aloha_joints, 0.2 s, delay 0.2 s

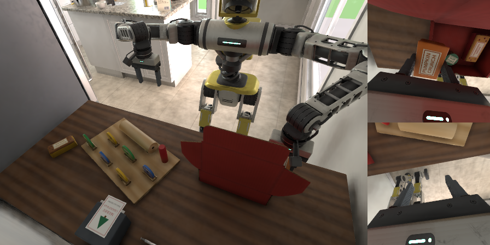R joints 92 78 -72 129 -76 105 -127, 311 -299 1054, 0 0 -100, 0 -100 0, 80. L joints 104 49 -113 93 99 -78 32, 479 263 950, 0 1 -100, -16 -99 -1, 60. Torso joints 417. Base. Camera 914 131 1519, -64 -30 -71, -37 93 -6
[1.821, 0.853, -1.964, 1.627, 1.723, -1.367, 0.563, 0.54, 1.613, 1.363, -1.251, 2.256, -1.326, 1.841, -2.215, 0.73, 0.417, 0.000, 0.000, 0.000]

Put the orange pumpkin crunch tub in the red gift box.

[1.799, 0.682, -1.946, 1.570, 1.753, -1.344, 0.778, 0.52, 1.612, 1.364, -1.251, 2.257, -1.326, 1.839, -2.216, 0.73, 0.417, 0.000, 0.000, 0.000]
